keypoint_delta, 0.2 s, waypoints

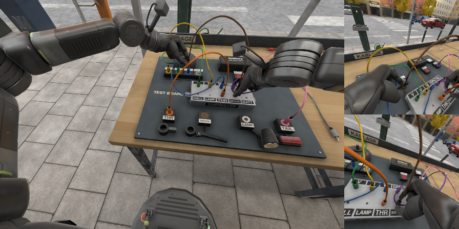R 228 347 344, -19 97 11, 49 0 87, 8, tips 15 30 124, 15 63 126, 7 43 75, -10 40 66, -21 39 59. L 49 293 444, 63 74 -22, -33 0 -94, 1, tips 15 -36 125, 16 -59 127, 7 -44 65, -10 -42 59, -21 -41 53. Base. Camera 422, -2 82 57, 100 2 0

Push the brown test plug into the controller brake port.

R500500500503500506497500494t500505500i500494500m500500500r500500500l500500500 L500500500502500504499500495t501492498i501509497m500500500r500500500l500500500
